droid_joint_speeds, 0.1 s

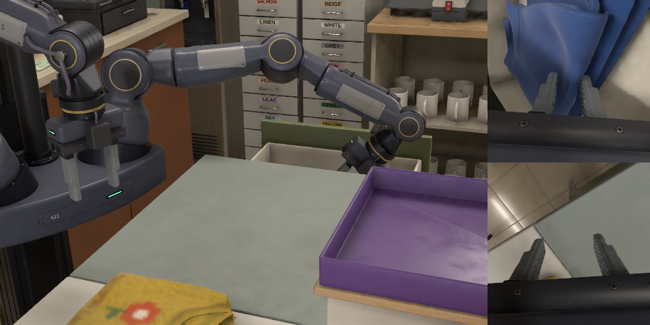R joints -13 23 10 100 -24 67 34, 432 -119 288, 0 0 -100, 1 100 0, 59. L joints 47 72 23 34 -31 109 -78, 411 492 57, -54 -45 -71, 54 46 -70, 27. Torso joints 466. Base. Camera 1351 -613 760, -69 61 -40, 68 74 -4

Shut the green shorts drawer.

[0.00, 0.00, 0.00, 0.00, 0.00, 0.00, 0.00, 0.46, -0.08, -0.01, -0.03, -0.10, -0.09, -0.09, -0.11, 0.76, 0.000, 0.000, 0.000, 0.00]
